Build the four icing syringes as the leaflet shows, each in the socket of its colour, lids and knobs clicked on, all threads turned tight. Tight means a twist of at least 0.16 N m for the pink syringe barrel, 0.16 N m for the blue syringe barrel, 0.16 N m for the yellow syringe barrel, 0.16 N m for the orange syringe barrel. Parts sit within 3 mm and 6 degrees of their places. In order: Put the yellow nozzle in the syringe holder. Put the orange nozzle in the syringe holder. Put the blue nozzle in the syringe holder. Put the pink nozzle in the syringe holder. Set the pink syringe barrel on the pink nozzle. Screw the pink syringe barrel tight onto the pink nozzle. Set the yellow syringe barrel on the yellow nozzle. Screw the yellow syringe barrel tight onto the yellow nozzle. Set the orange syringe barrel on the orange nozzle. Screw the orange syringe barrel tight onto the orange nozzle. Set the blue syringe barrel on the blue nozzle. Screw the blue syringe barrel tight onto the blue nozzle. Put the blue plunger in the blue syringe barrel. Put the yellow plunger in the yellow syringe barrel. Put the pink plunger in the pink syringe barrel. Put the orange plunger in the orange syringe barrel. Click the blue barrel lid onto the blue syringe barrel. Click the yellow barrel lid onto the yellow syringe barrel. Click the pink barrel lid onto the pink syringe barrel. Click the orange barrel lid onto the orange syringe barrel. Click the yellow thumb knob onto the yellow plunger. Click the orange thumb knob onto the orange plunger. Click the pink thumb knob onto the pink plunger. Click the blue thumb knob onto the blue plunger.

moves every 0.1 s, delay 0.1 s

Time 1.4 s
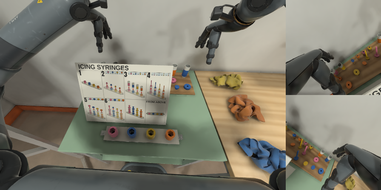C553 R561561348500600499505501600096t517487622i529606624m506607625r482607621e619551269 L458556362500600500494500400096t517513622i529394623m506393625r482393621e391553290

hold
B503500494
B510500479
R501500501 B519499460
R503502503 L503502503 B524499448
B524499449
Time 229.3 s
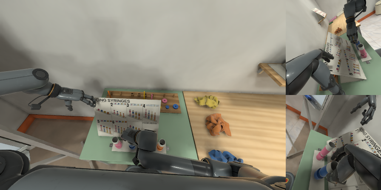C553 R482665288503600500404502527045t517516623i526577624m506577624r487540566e589614254 L417626324501600500404501471096t517513622i529394623m506393625r487460566e376531249

R501499500499449500500
R501500500498449500500
R500500501498449500500e481458561
R500499501499449500500
R500498499499448499500e462479536
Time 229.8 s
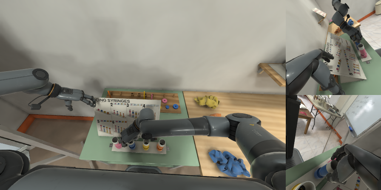C553 R483665289502600501417502444045t517516623i526577624m506577624r487540566e584592288 L417626324501600500404501471096t517513622i529394623m506393625r487460566e375531248

R500498499498448499500
R500498499498448499500
R500499499499448499500
R500500500499448499500
R500500500499448499500
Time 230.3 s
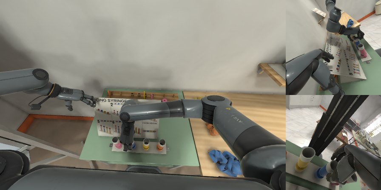C553 R484665289502600500509500400045t517516623i526577624m506577624r487540566e560587298 L417626324501600500404501471096t517513622i529394623m506393625r487460566e376531249

R500499500499448499500
R500499499500448499500t500501500e458487504
R500499500500455500500t500505500i500496500m500495500
R501499500500464499500
R501500500500478499500t500505500i500496500m500495500
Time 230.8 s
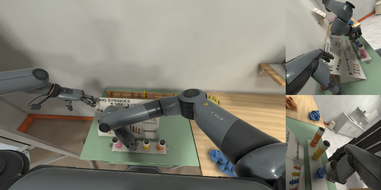C553 R484664289502600499578498437037t517520623i526574624m506572624r487540566e542582300 L417626324501600500404501471096t517513622i529394623m506393625r487460566e376531249

R500500500500491500500t500504500i500496500m500495500
Rt500504500i500496500m500495500
Rt500504500i500496500m500495500
Rt500499500i500496500m500501500
Rt500502499i500501500m500499499
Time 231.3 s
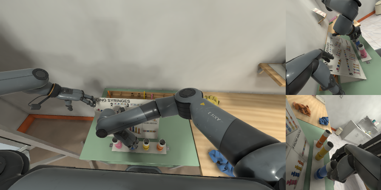C553 R484664290502600499580498441032t516521624i526569625m506569625r487540566e540581300 L417626324501600500404501471096t517513622i529394623m506393625r487460566e375531249

Rt501510498i500498499m500495498r500500499
Rt502517497i500495499m500492498r500500497
Rt501514497m500493498
Ri499493499m500492498r500500497
Rt501513497r500500497
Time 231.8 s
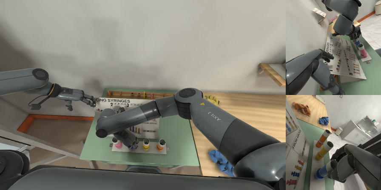C553 R484664290502600499580498441029t517524623i526569625m506569625r487540563e540581300 L417626324501600500404501471096t517513622i529394623m506393625r487460566e375531249

R500500500500502500500t501514497r500500497
R500500500500512500500m500492497r500500497
R500500500501524500500r500500497
R501500500501536500500
R500500499500546500500r500501498e532509499
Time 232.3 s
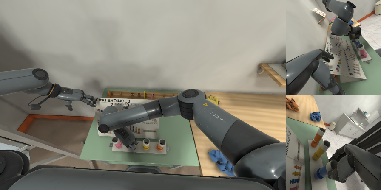C553 R484664289502600500556499417029t516524623i526569625m506568624r487540559e546584300 L417626324501600500404501471096t517513622i529394623m506393625r487460566e376531249

R500500499500550500500t502516496m500491497
R500500500500551500500t502518496i499492498r500501499
R500500500500552501500t502519495m500490497r500501499e547508492
R500500500501552501500r500501499
R500500500501551501500r500501499
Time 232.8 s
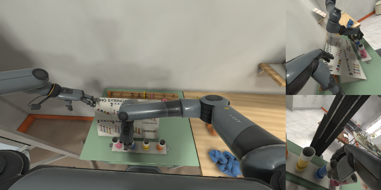C553 R483664289503600500455501410028t516524623i526569624m506568625r486542557e569588296 L417626324501600500404501471096t517513622i529394623m506393625r487460566e376531249

R500501499500551501500
R500501500500552501500
R500500500501551501500
R500500499501551501500
R499501498501551501500e520541442
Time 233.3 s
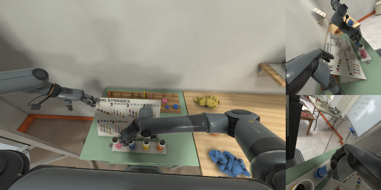C553 R483665289503600499403503477028t516524623i526569624m506568625r486543556e589597281 L417626324501600500404501471096t517513622i529394623m506393625r487460566e375531248

R499500499501551501500
R499500499502551500500
R499500500502552500500
R499500500502552500500
R500500500502552499500e461527440
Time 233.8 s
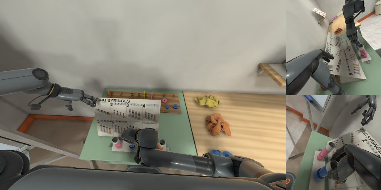C553 R482665288502600498425502567028t516524623i526569624m506568625r486543556e584619244 L417626324501600500404501471096t517513622i529394623m506393625r487460566e375531249

R500500500501552499500
R500500501501551499500
R500500500501550499500e447508467
R499500500502542499500
R499500500501531499500t503514497i499494499m500492498
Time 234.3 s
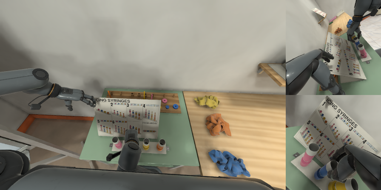C553 R482665289502600499512500599028t516524623i526569624m506568625r486543556e559626223 L417626325501600500404501471096t517513622i529394623m506393625r487460566e376531249

R500500500501517499500t501505499i500498499m500497499
Rt500499500i500501500m500501500
Ri500501500
R500500500500498500500t500499500i500502500m500502500
R500500500500488500500t500498500i500502500m500502500
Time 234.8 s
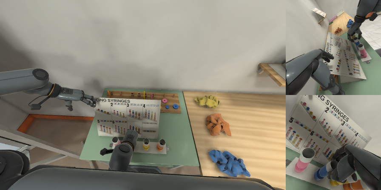C553 R482665288502600500519500598033t516522623i526571624m506571625r486543556e554626221 L417626324501600500404501471096t517513622i529394623m506393625r487460566e375531249

R500500500499476500500t500495500i501505500m500507500r500499502
R500500500499463500500t500494500i500505500r500499505e541499519
R500499500500453500500t501496500r500497506
R501499499500449500500i500502500r500498506e552489538
R501500499499448501500r500499505
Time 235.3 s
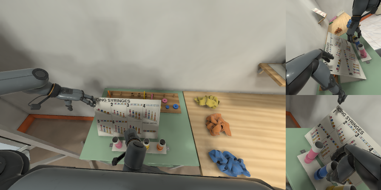C553 R482665288503600500452501587044t517516623i526576624m506577625r487540563e575624234 L417626324501600500404501471096t517513622i529394623m506393625r487460566e375531249

R500500500499448501500r500500504
R499499500499448500500
R500499500499448500500
R501499500498447500500
R501499500498448500500
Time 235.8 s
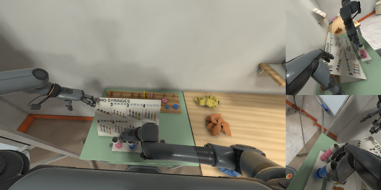C553 R483665288503600501400503508045t517516623i526577624m506577625r487540566e591606268 L417626324501600500404501471096t517513622i529394623m506393625r487460566e375531249

R501499500498448500500
R500500500498448500500e473460554
R500499500499448500500
R499498499499448500500
R500499499498447499500
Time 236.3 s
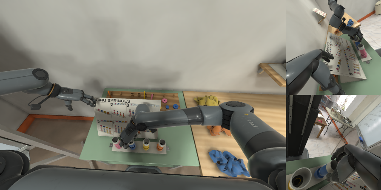C553 R483665289502600501438502422045t517516623i526577624m506577625r487540567e577587294 L417626324501600500404501471096t517513622i529394623m506393625r487460566e376531248

R500499499498447499500
R500499499499447499500
R500500500500447499500
R500500500500448499500
R500499499499448499500
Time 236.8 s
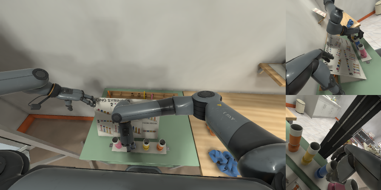C553 R484664289501600500540499408045t517516623i526577624m506577625r487540567e552584300 L417626324501600500404501471096t517513622i529394623m506393625r487460566e376531249

R501499500500449499500t500503500i500498500m500497500
R501500501500457499500t500505500i500495500m500494500e470489500
R500500500500469499500t500505500
R500500500501483499500t500504500i500495500m500494500
Rt500504500i500496500m500494500
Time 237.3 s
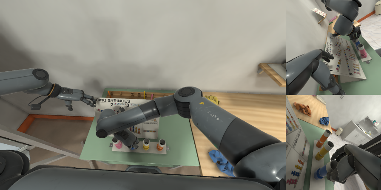C553 R484664290502600499584498445034t517521624i526572624m506571625r487540567e539580300 L417626324501600500404501471096t517513622i529394623m506393625r487460566e376531249

R500499500500499500500t500504500i500496500m500494500
Rt500499500i500496500m500499499
Rt500502500i500499500m500498499
Rt501510498i500498499m500495498r500500499
Rt501518496i500495498m500492497r500500497
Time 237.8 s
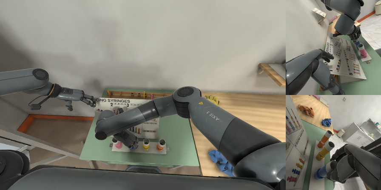C553 R484664290502600499584498446031t517521624i526569625m506568625r487540566e538580300 L417626324501600500404501471096t517513622i529394623m506393625r487460566e376531249

Rt502521495i499491498m500490497
R501500500m500489496r500500497
Rt501519495r500500497
Rr500500497
Rr500500497
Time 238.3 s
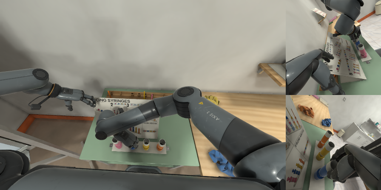C553 R484664290502600499584498446028t517524623i525568625m506567625r487540561e539580300 L417626324501600500404501471096t517513622i529394623m506393625r487460566e375531249

R500500500500501500500t502522494i499490497m500488496r500500497
R500500500500511500500t503530490i499485496m500484494r500501498
R500500500500523500500t503531489m500483493r500501498
R500500500501537500500t504532489i499484495m500482493
R500500499501548500500r500501499e532508501
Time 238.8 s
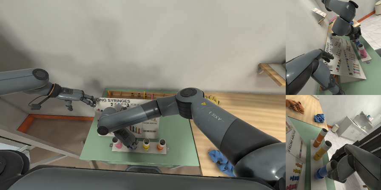C553 R484664289502600500562498421027t516524623i525568624m506567625r487541558e544582300 L417626324501600500404501471096t517513622i529394623m506393625r487460566e376531249

R500500499500554500500
R500500500500555501500m500483493r500501499
R500500500500555501500e550508493
R500500500500555501500
R500500500501556501500
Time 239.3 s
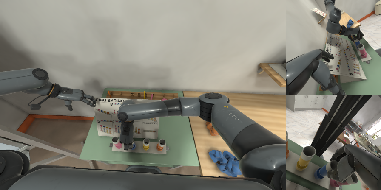C553 R483665289503600500465500406027t516524623i525567624m506567625r487542557e568587297 L417626324501600500404501471096t517513622i529394623m506393625r487460566e375531248

R500501500501556501500
R500501500500554501500
R500500499500552501500
R500500499501545501500
R499500499501538501500
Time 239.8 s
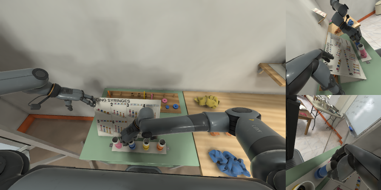C553 R483665289503600499401502483027t516524624i525567624m506567625r487542557e589595283 L417626324501600500404501471096t517513622i529394623m506393625r487460566e375531249

R499500499501534501500
R500500499501532500500
R500500500501532500500
R499500500501532500500
R499500499502532500500
